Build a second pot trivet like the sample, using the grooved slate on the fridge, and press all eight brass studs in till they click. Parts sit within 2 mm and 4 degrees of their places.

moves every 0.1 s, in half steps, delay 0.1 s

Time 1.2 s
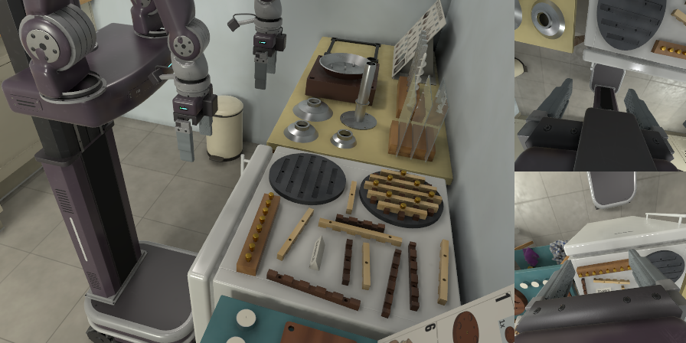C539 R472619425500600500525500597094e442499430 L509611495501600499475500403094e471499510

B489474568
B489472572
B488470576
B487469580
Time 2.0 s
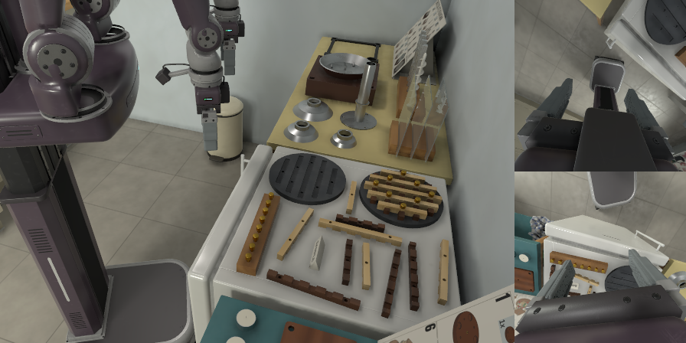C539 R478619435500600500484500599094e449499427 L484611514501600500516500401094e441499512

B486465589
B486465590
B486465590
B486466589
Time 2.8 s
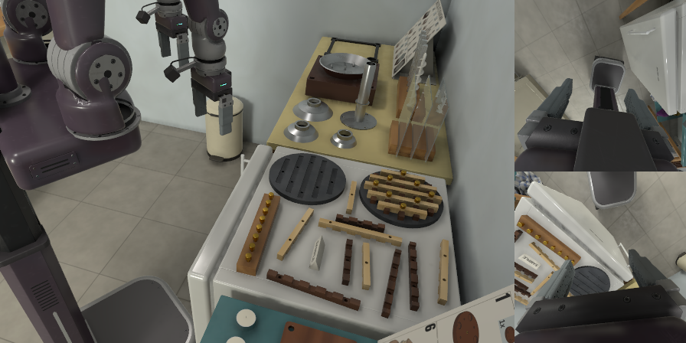C539 R478619450500600500435500576094e458499428 L443611521501600500565500424094e409499498

B488469580
B488470577
B488471573
B489474568
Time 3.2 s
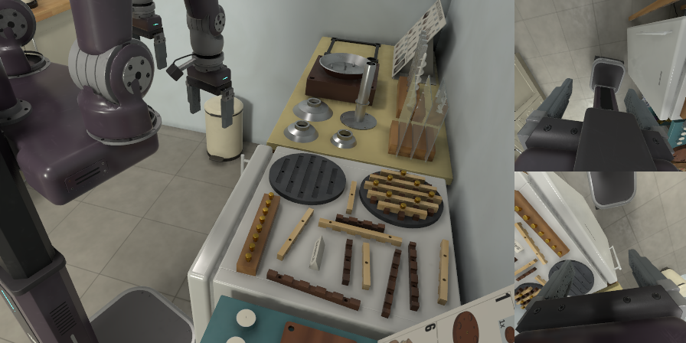C539 R476619456500600500419500559094e461499430 L426611516501600500581500441094e398499487

B489475564
B490477560
B491479555
B492481550
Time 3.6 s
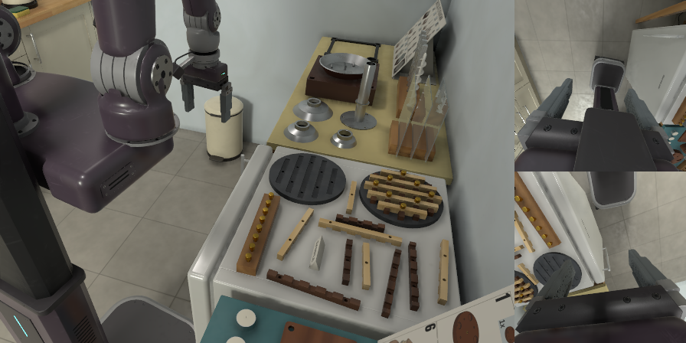C539 R474619460500600500410500544094e464499432 L413611510501600501590500456094e390499476

B492483544
B493485539
B495488532
B496490526
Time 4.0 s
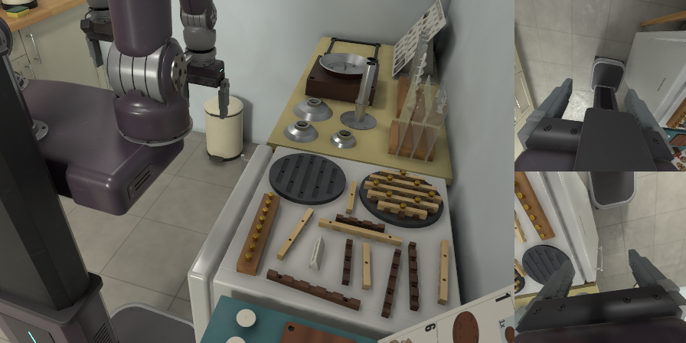C539 R472619463500600500405500532094e465499434 L405611505501600501595500468094e387499468

B496492520
B497495514
hold
hold
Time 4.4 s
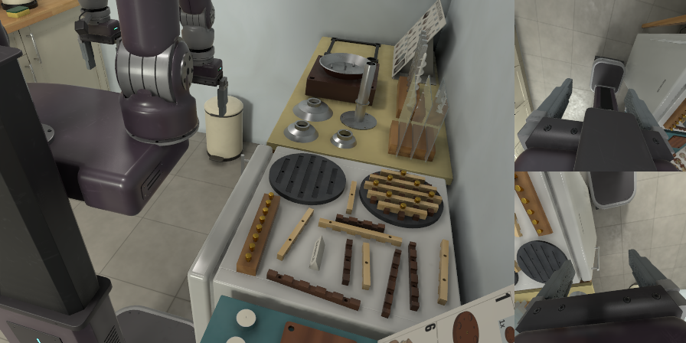C539 R471619464500600500404500527094e466499434 L402611503500600501596500473094e385499463

hold
hold
hold
hold
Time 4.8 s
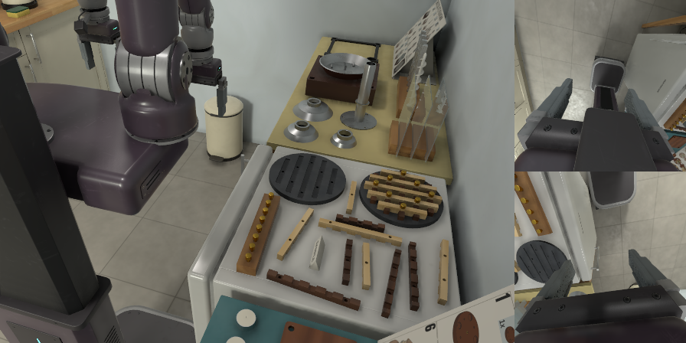C539 R470619464500600500404500527094e466499435 L402611503500600501596500473094e385499463

E497500
E483500
E456501
E422502
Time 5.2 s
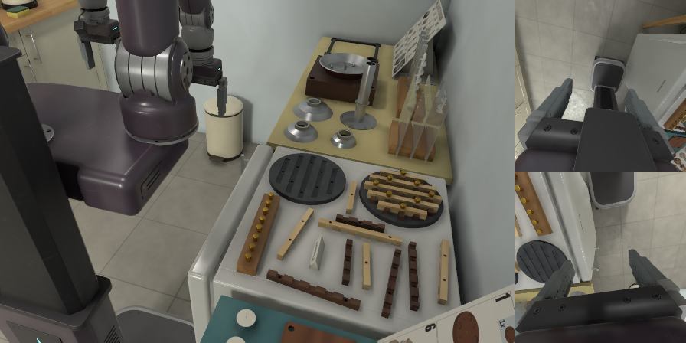C539 R471619464500600500404500527094e466499435 L402611503500600501596500473094e385499463

E389503
E364503
E349503
E346503
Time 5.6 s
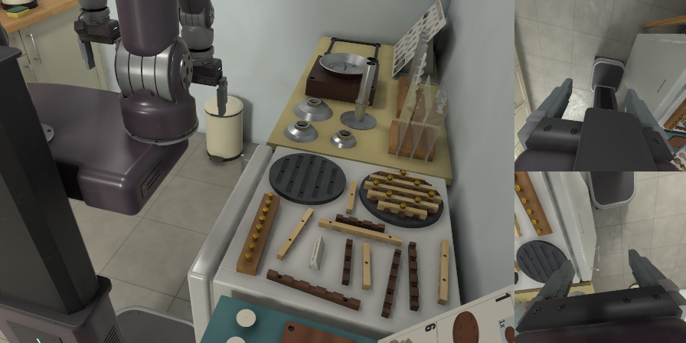C539 R471619464500600500404500527094e466499435 L402611503500600501596500473094e385499463

E355503
E375503
E404503
E440502
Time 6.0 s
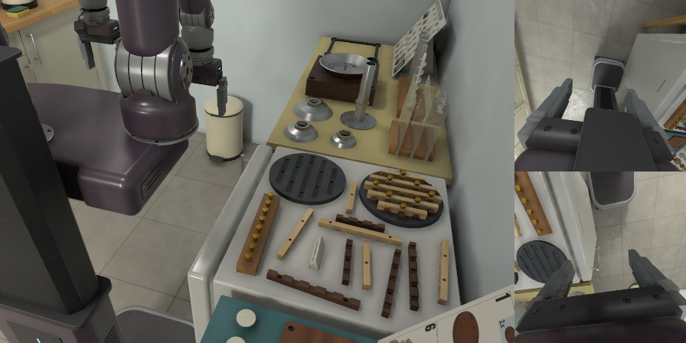C539 R471619464500600500404500527094e466499435 L402611503500600501596500473094e385499463

hold
hold
hold
hold
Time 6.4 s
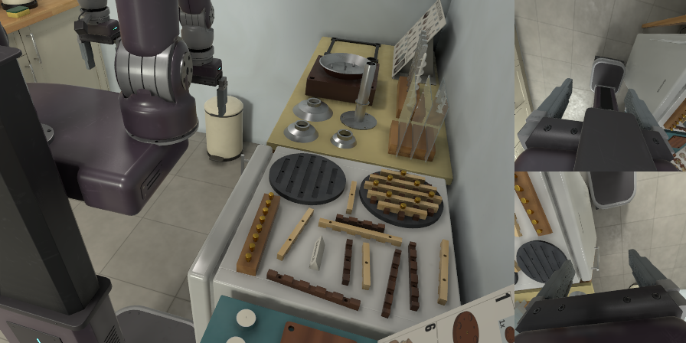C539 R471619464500600500404500527094e466499435 L402611503500600501596500473094e385499463

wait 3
R498508498e500510500 L498508498e500510500
R498524498e500524500 L498524498e500524500
R500536498e500538500 L500536498e500538500
R500538498e500540498 L500536498e500540498
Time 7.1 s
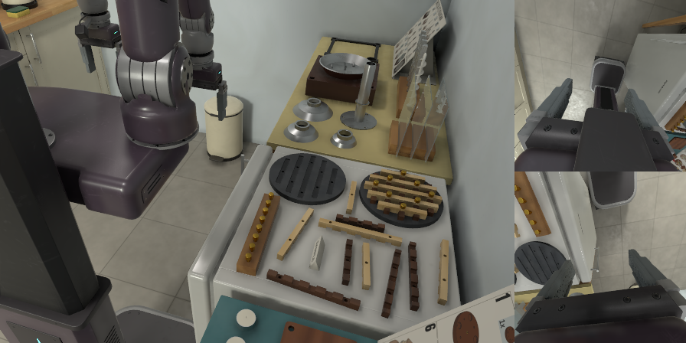C539 R470623464500600500404500527094e466502435 L402614503500600501596500473094e385501464

R500528498e500532498 L500528498e498532498
R498512498
hold
hold
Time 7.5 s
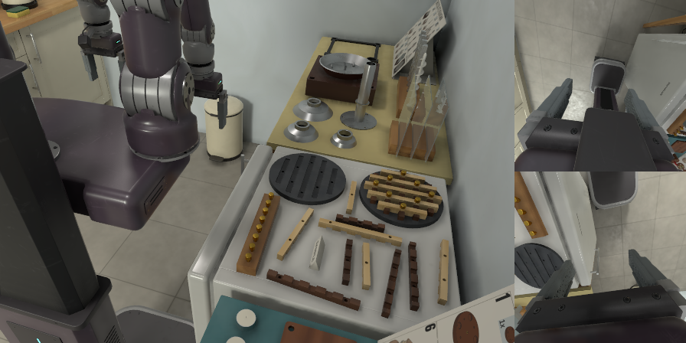C539 R470628464500600500404500527094e466508434 L402619503500600501596500473094e385507463

R500500498
hold
R502500496500502500460
R509502491500506500460
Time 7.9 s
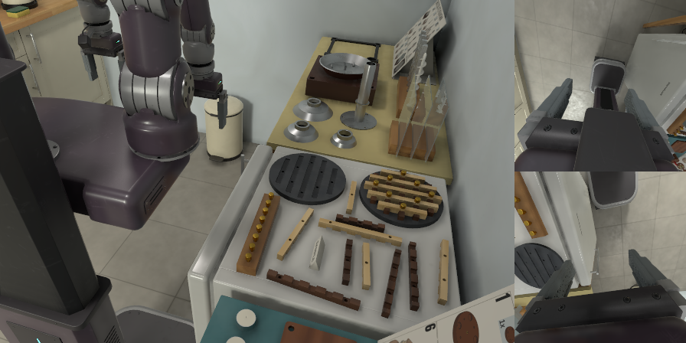C539 R471628464500600500404500527094e466508435 L402619503500600501596500473094e385507463

R522506484500510500460
R543512475500520500467
R560518466500528500500
R573522462500534500500
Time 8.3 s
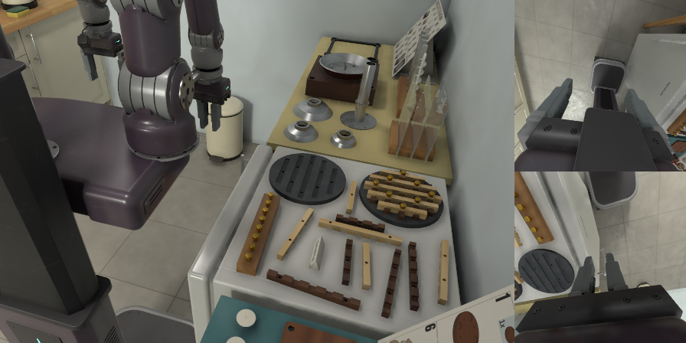C539 R477630461500600500407500537023e469508435 L402619503501600501596500473094e385507463

R579526456500538498500
R583526455500538498500
R583526455500538498500
R581524455500540498500
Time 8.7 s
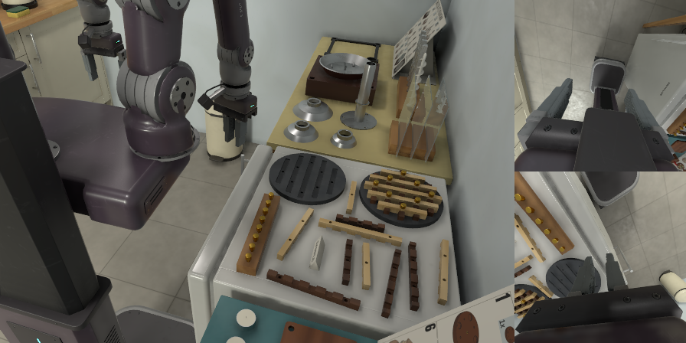C539 R491635454499600500418499557023e480512434 L402619503500600501596500473094e385507463

R581524455498540498500
R581526455498538498500
R583526455498538498500
R581526455500540498500
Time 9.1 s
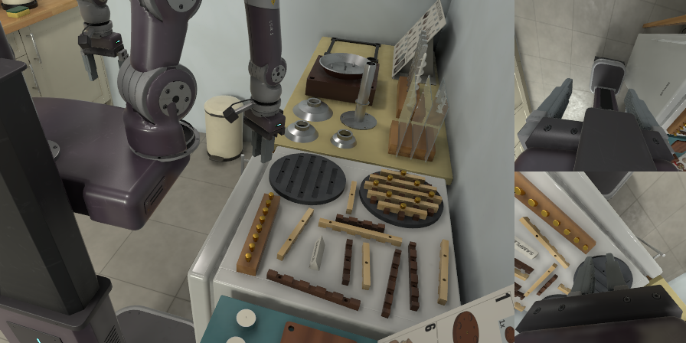C539 R511641444499600500440499580023e494516431 L402619503500600501596500473094e385507463

R581526455500540498500
R581526455498538498500
R583526455498538498500
R583524455498540498500
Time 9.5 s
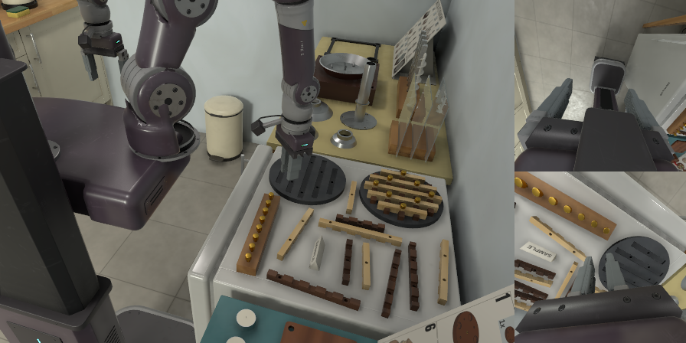C539 R528647435499600500464499593023e506523426 L402619503500600501596500473094e385507463

R581524455498540498500
R581526457498538498500
R581526457500538498500
R581526457500540498500
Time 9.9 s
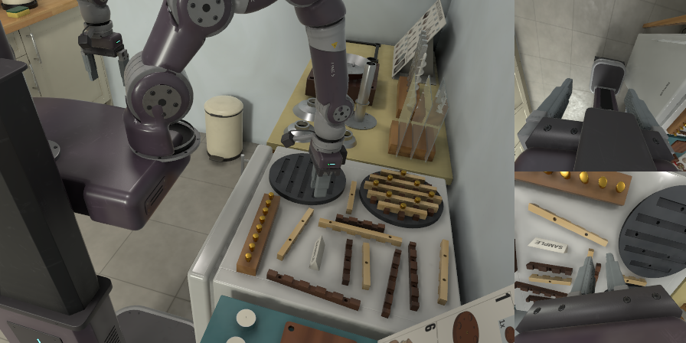C539 R545652426499600500491500600023e517530419 L402619503500600501596500473094e385507463

R581524455498540498500
R581524457498538498500
R577526458498536498500
R566528465500532498500
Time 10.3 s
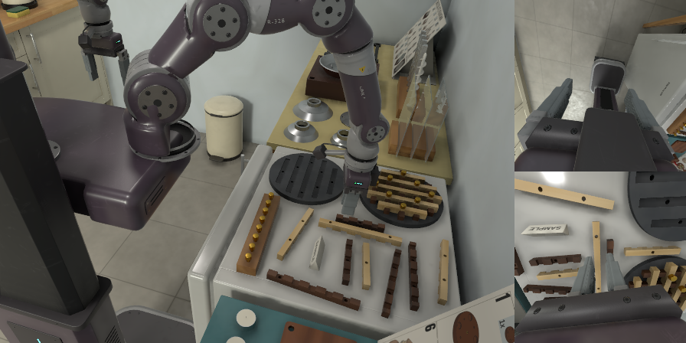C539 R560657419499600500516500599023e526540413 L402619503500600501596500473094e385507463

R551530471500524498500
R530526483498516498500
R513518491498508498500
R504508496
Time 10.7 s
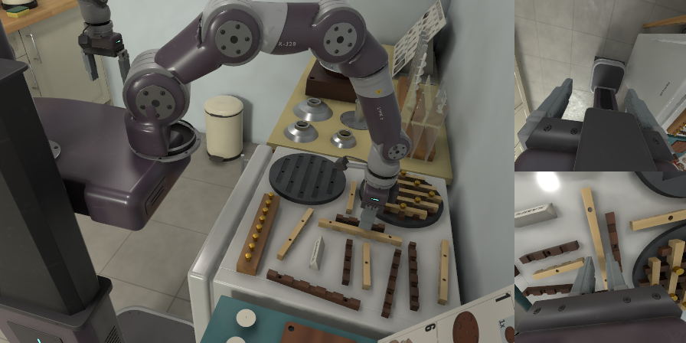C539 R571664413499600500534500594023e532549409 L402619503500600501596500473094e385507463

hold
hold
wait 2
R496496500
hold
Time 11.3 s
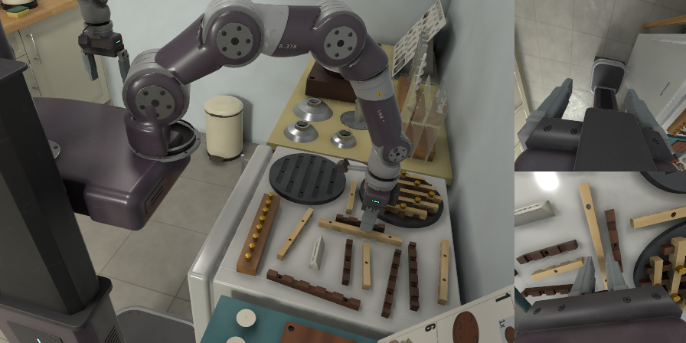C539 R572665412500600500534500594023e532550409 L402619503500600501596500473094e385507463

R496496500
hold
hold
R500496500500500500504
R503496508500498500500
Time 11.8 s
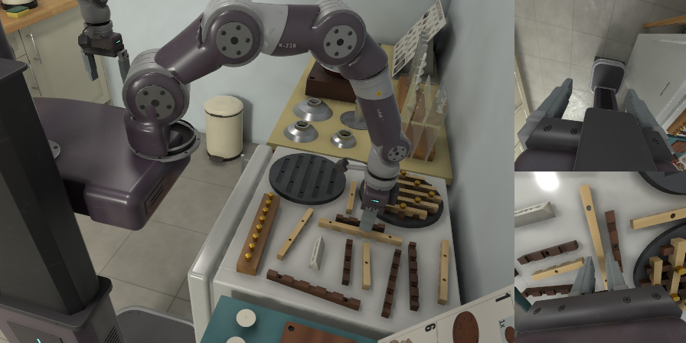C539 R572665413500600500534500594023e532550409 L402619503500600501596500473094e385507463

R508498519502496500500
R515502528502494500500
R519506532500492500500
R512512523
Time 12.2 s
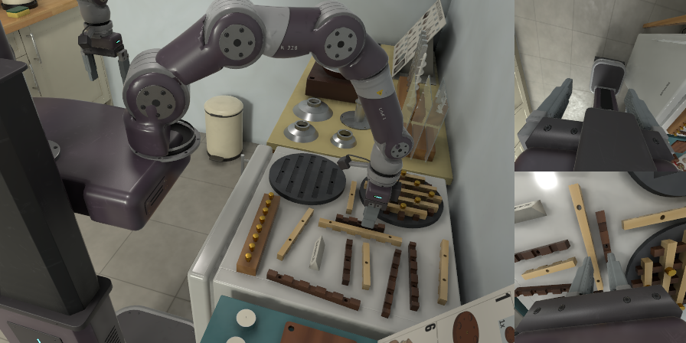C539 R575665417500600500531500595027e533552411 L402619503500600501596500473094e385507463

R503520508500498498500
R500524500
R498524498
R496518500
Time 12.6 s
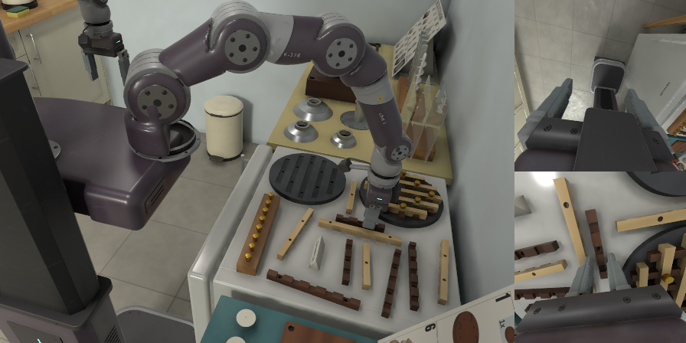C539 R576669419500600500530500596027e534556413 L402619503500600501596500473094e385507463

R496516500
R496516500502500500473
hold
hold
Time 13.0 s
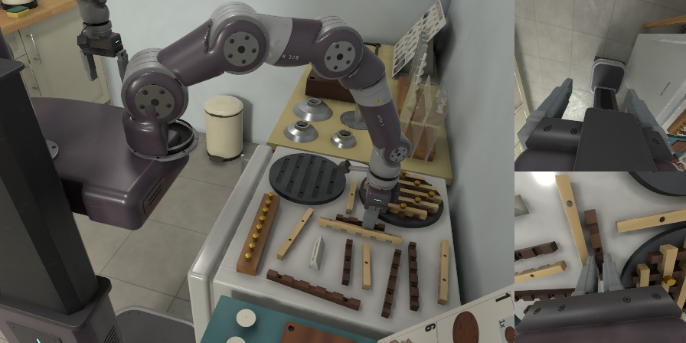C539 R576671419500600500530500596013e534558413 L402619503501600501596500473094e385507463

hold
hold
hold
hold
R498498498
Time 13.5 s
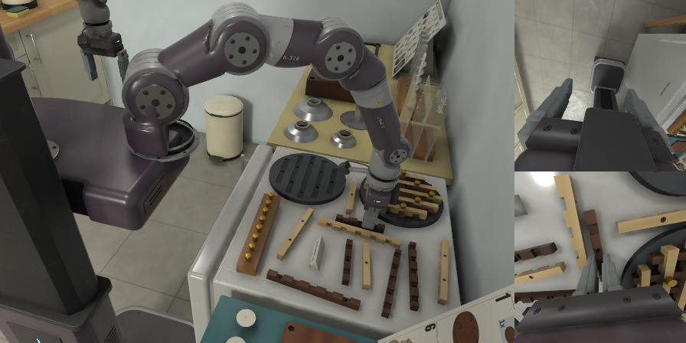C539 R576671419500600501530499595013e535558413 L402619503500600501596500473094e385507463

R498484498
R498456500
R498432500
R494426501500504500500
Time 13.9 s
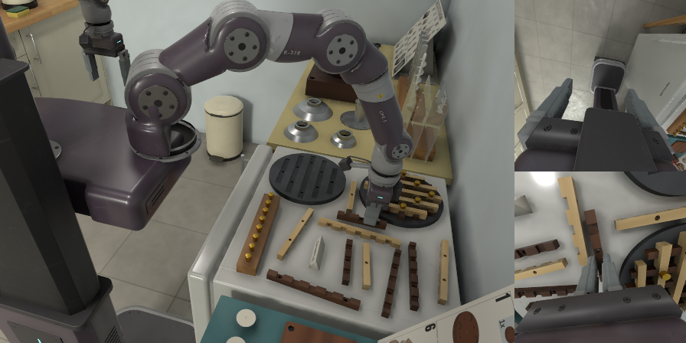C539 R576666419501600501530499596013e534555413 L403619503500600501596500473094e385507463

R493432505498510502500
R493452511498518500500
R490474515498526500500
R488490519500534500500
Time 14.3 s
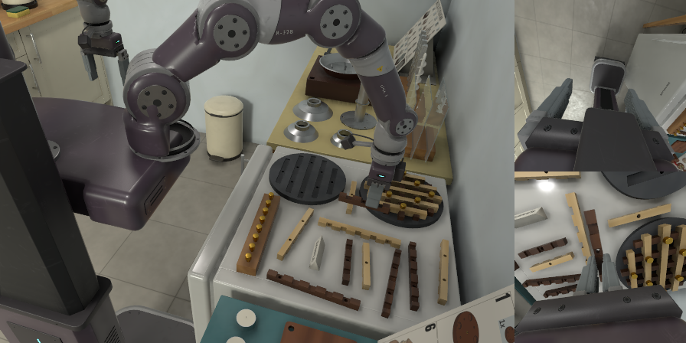C539 R575654421501600500538500592013e530544413 L402619503500600501596500473094e385507463

R487494523500536498500
R485496523498536498500
R484498520498536498500
R485498523500538498500
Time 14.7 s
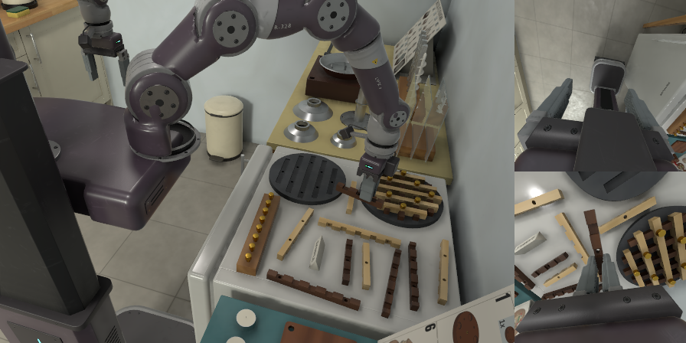C539 R573653426502600498561500579013e528542417 L402619503500600501596500473094e385507463

R485498523500538496500
R485498523500536496500
R485498523500536498500
R485496523500538498500
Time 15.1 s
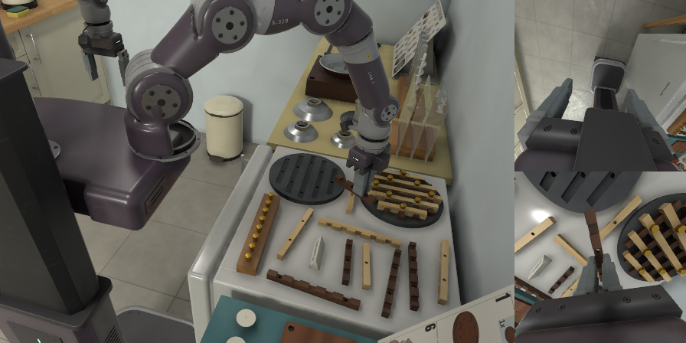C539 R570653431504600498580499560013e527541420 L402619503500600501596500473094e385507463

R485496523500538496500
R486498521500536496500
R486498521500536496500
R486498521500538496500
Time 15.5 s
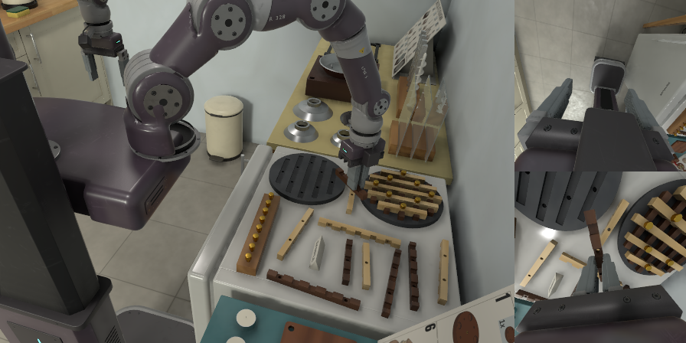C539 R567653436505600497593497537013e525541423 L402619503500600501596500473094e385507463

R485498523500538496500
R485498523500536496500
R485498523500536496500
R485496523500536496500
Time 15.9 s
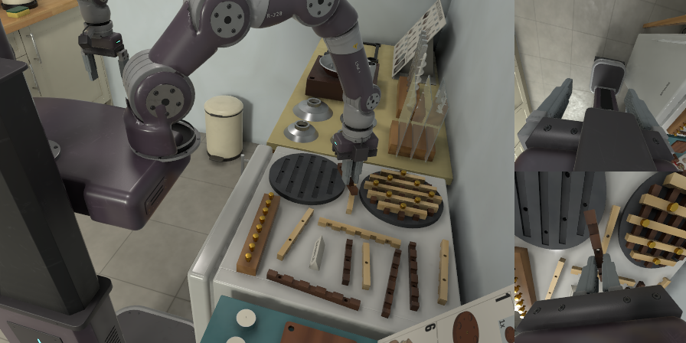C539 R565653441507600495599494511013e523540427 L402619503500600501596500473094e385507463

R485496523500538496500
R486498521500538496500
R486500521502536496500
R488506519502532496500
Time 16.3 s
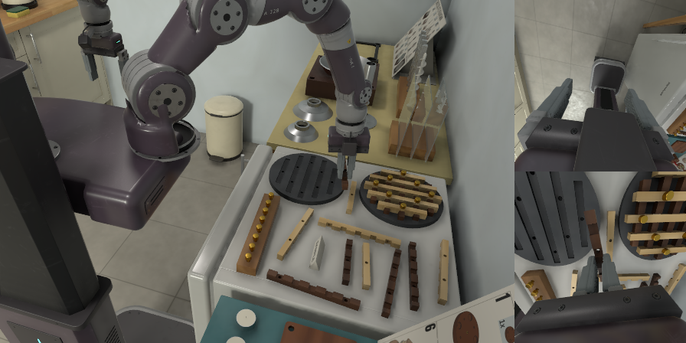C539 R562653445508599493598491484013e521540431 L402619503500600501596500473094e385507463

R488514515502526498500
R491528511500518498500
R495536506500510498500
R498532502500504498500
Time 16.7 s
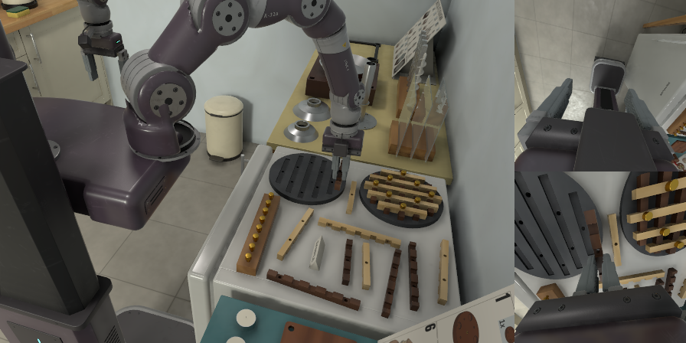C539 R561658449508599493594490467013e520543434 L402619503500600501596500473094e385507463

R498520500
R496510498
hold
hold
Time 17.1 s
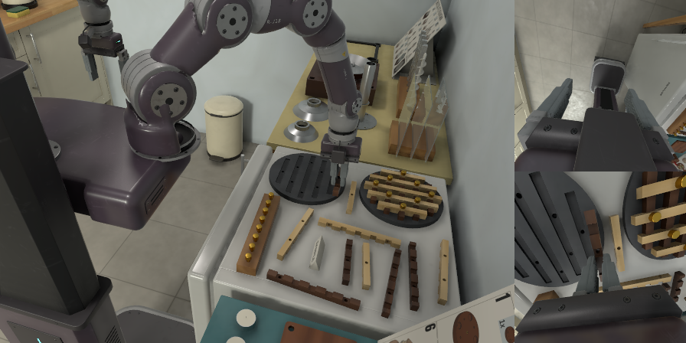C539 R561662449509599493594489466013e521547435 L402619503500600501596500473094e385507463

hold
R495496506
R494496515500498500500
R491496525500496500500
R489498531500494500500
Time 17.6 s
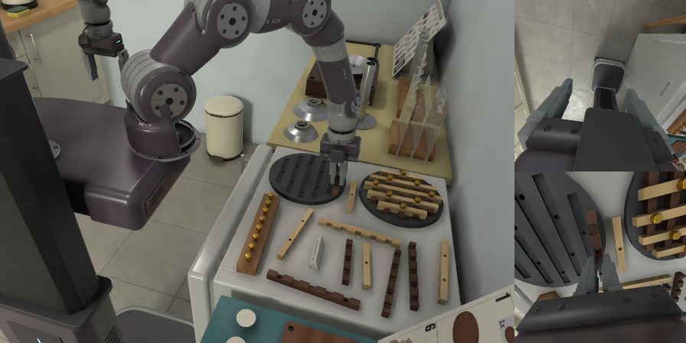C539 R560662449509599493594489467013e521547435 L402619503500600501596500473094e385507463

R489498529
R492498521502496500500
hold
hold
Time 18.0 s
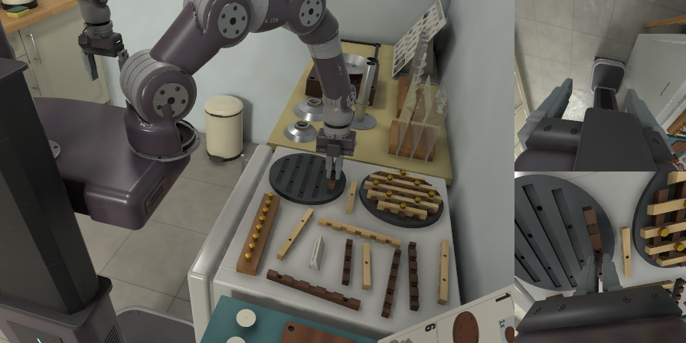C539 R559662456509599493595489470013e520548439 L402619503500600501596500473094e385507463

hold
R496504500
R496514500498500498500
R498518500
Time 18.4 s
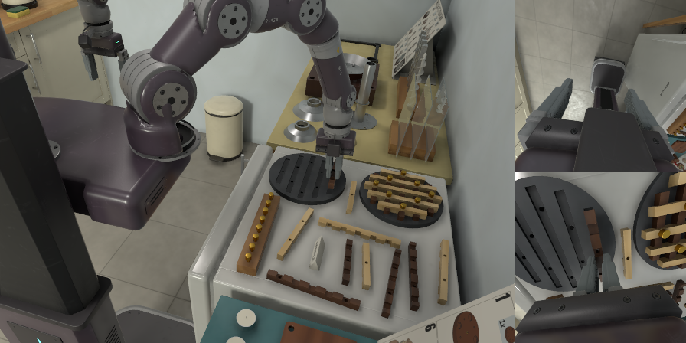C539 R559662456509599494595490470013e520548439 L402619503500600501596500473094e385507463

R498518498
R496512498
R494506497
R494502499
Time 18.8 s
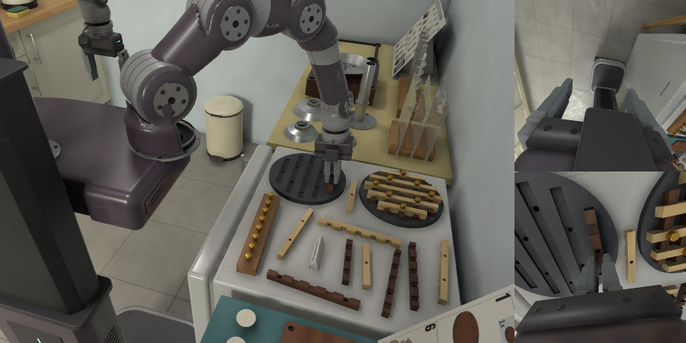C539 R558666456510599493595489471013e520552440 L402619503500600501596500473094e385507463

hold
R496500502502500504500
R498500502503500506500
R498500504503500508500
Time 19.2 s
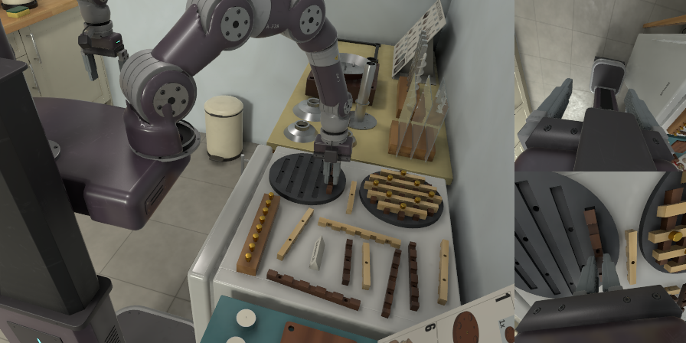C539 R558667456509599493595490470013e520552440 L402619503500600501596500473094e385507463

R500498504
R500498504502500504500 L496500500
R500500504504500504500
R498502500506500505500
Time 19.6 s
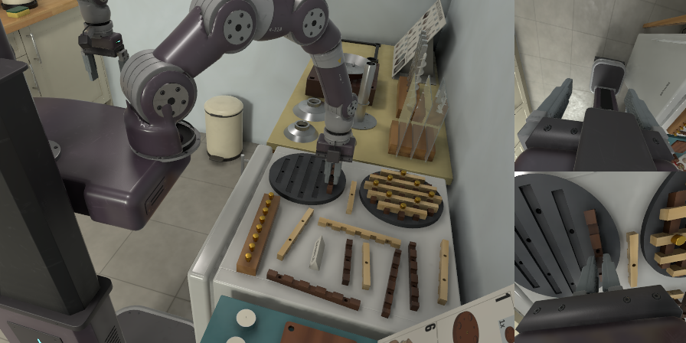C539 R558667457505600495595494470013e522553439 L402619503500600501596500473094e385507463

R498502500506500503500
R498502498504500502500
R498500498502500502500
hold
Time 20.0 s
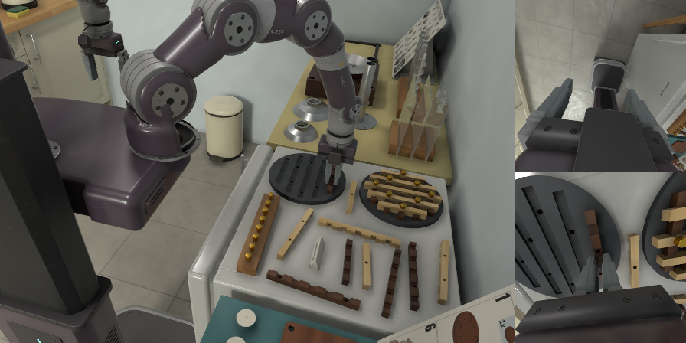C539 R558668457501600499595498470013e523554438 L402619503500600501596500473094e385507463

R498500500500500500500
hold
hold
R498500500500500500511
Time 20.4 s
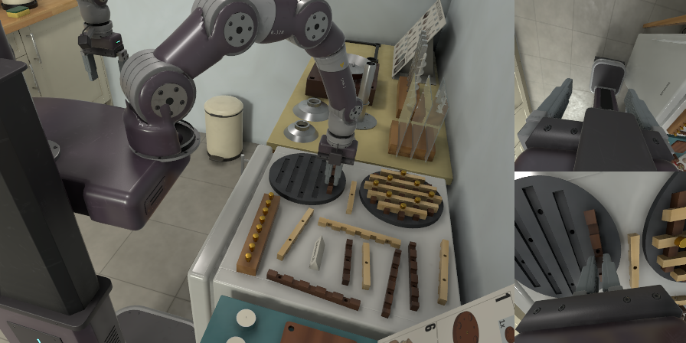C539 R558668457501600499595499470013e523554438 L402619503500600501596500473094e385507463

hold
hold
R498496498
R498494498
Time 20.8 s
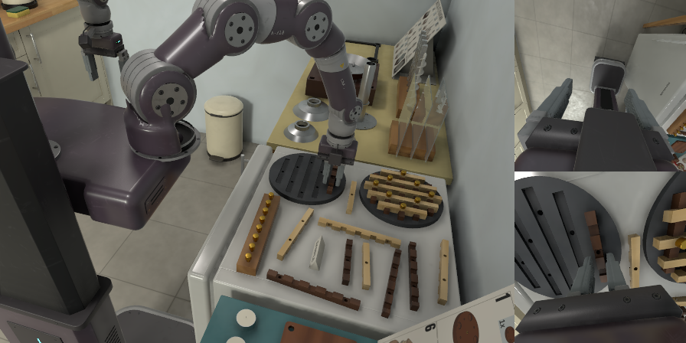C539 R558669457501600499595499470024e523554438 L402619503500600501596500473094e385507463

R498486498
R498476496
R504468482
R512464467500500500503
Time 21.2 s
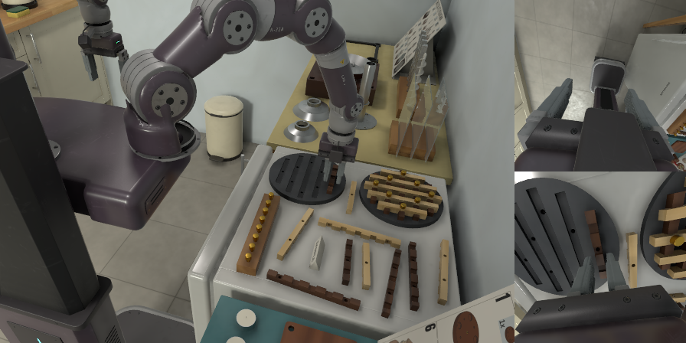C539 R559666457501600499596499470024e523552437 L402619503500600501596500473094e385507463

R524470444
R532482425
R538492412
R540496406500498500500
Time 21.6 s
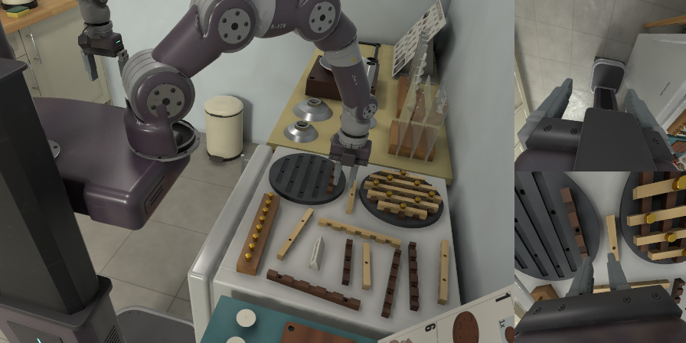C539 R564661444501600499595499470027e525548430 L402619503500600501596500473094e385507463

R542498406
R542498406
R541498404
R543498404
